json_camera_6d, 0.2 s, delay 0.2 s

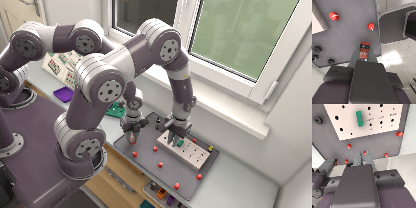R 69 156 853, -13 77 63, 78 47 -41, 14. L -110 151 929, -12 77 63, -88 21 -42, 25. Base. Camera 1507, 13 -77 -63
{"right": {"position": [0.069, 0.156, 0.853], "rotation": [0.606, -0.440, 0.662, 0.784, 0.470, -0.405], "gripper": 0.014}, "left": {"position": [-0.110, 0.151, 0.929], "rotation": [0.454, 0.608, -0.651, -0.883, 0.207, -0.422], "gripper": 0.025}, "base": [0.000, 0.000, 0.000]}

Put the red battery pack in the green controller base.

{"right": {"position": [0.069, 0.156, 0.853], "rotation": [0.606, -0.441, 0.662, 0.784, 0.469, -0.406], "gripper": 0.014}, "left": {"position": [-0.124, 0.087, 0.934], "rotation": [0.856, 0.409, -0.316, -0.499, 0.497, -0.710], "gripper": 0.000}, "base": [0.000, 0.000, 0.000]}
